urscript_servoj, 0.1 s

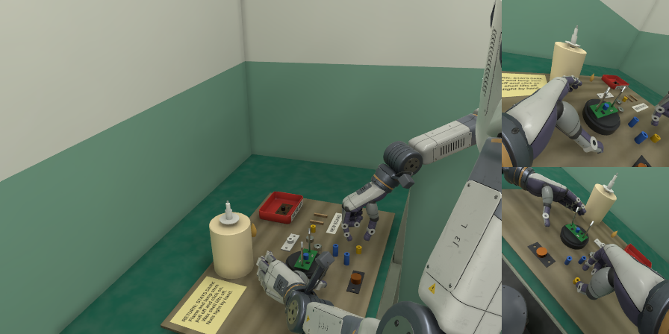R joints -13 43 -33 114 21 -38 26, 347 -169 59, -5 18 -98, 93 37 2, 15, tips 15 26 124, 15 68 126, 6 43 74, -10 40 66, -22 39 60. L joints 16 27 -62 72 2 17 87, 456 -2 49, -1 -87 -50, -97 13 -20, 96, tips 15 24 116, 21 -118 116, 5 -119 118, -12 -119 114, -28 -115 94. Torso joints 868. Base. Camera 181 748 696, 40 -81 -43, -91 -42 -6
servoj([-0.2348, 0.7548, -0.5738, 1.9823, 0.3600, -0.6607, 0.4504]) # right
rq_move(215) # right
set_thumb([0.015, 0.026, 0.124]) # right
set_index([0.015, 0.068, 0.126]) # right
set_middle([0.006, 0.043, 0.074]) # right
set_ring([-0.010, 0.040, 0.066]) # right
set_little([-0.022, 0.039, 0.060]) # right
servoj([0.2783, 0.4791, -1.0852, 1.2543, 0.0425, 0.2902, 1.5243]) # left
rq_move(0) # left
set_thumb([0.015, 0.024, 0.116]) # left
set_index([0.021, -0.118, 0.116]) # left
set_middle([0.005, -0.119, 0.118]) # left
set_ring([-0.012, -0.119, 0.114]) # left
set_little([-0.028, -0.115, 0.094]) # left
set_torso([0.868])
set_base([0.000, 0.000, 0.0000])

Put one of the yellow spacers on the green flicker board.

servoj([-0.2803, 0.6867, -0.5260, 1.9503, 0.2913, -0.6663, 0.5146]) # right
rq_move(214) # right
set_thumb([0.015, 0.025, 0.124]) # right
set_index([0.015, 0.067, 0.126]) # right
set_middle([0.007, 0.044, 0.073]) # right
set_little([-0.021, 0.039, 0.060]) # right
servoj([0.2787, 0.4783, -1.0854, 1.2529, 0.0424, 0.2904, 1.5244]) # left
set_little([-0.028, -0.116, 0.094]) # left
set_base([0.000, 0.000, -0.0004])
